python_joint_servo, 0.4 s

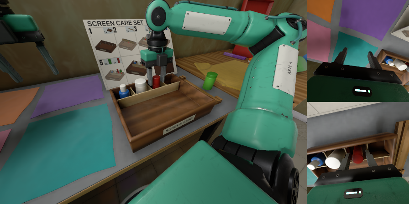R joints -33 123 62 118 125 -96 63, 431 -287 68, 0 0 -100, -13 -99 0, 48. L joints 128 22 -93 86 -54 104 -110, 520 55 159, -1 0 -100, 3 -100 -1, 66. Torso joints 259. Base. Head -36 40. Camera 123 -50 279, 62 -44 -65, -58 -81 0
right.servo_j([-0.580, 2.142, 1.079, 2.057, 2.178, -1.680, 1.092])
right.gripper.move(0.048)
left.servo_j([2.241, 0.378, -1.622, 1.501, -0.946, 1.809, -1.927])
left.gripper.move(0.066)
torso.move(0.259)
base.move(0.000, 0.000, 0.000)
head.move(-0.620, 0.700)

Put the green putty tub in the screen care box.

right.servo_j([-0.529, 2.179, 1.095, 1.978, 2.238, -1.742, 1.065])
left.servo_j([2.241, 0.377, -1.622, 1.500, -0.946, 1.809, -1.928])
